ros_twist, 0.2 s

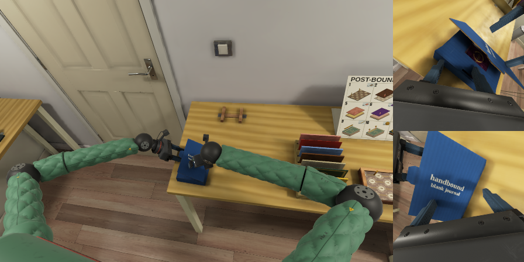R 678 37 81, 23 37 -90, 59 -79 -18, 110. L 718 159 42, 20 -73 -65, -86 -45 24, 67. Base. Camera 147 -259 1098, 54 29 -79, 28 -95 -16

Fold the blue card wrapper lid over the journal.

right_twist: {linear: {x: 0.008, y: 0.020, z: -0.077}, angular: {x: 0.51, y: 0.31, z: 0.02}}
right_gripper: {position: 0.110}
left_twist: {linear: {x: -0.002, y: 0.005, z: 0.002}, angular: {x: -0.33, y: 0.05, z: -0.06}}
left_gripper: {position: 0.066}
cmd_vel: {linear: {x: 0.000, y: 0.000}, angular: {z: 0.00}}
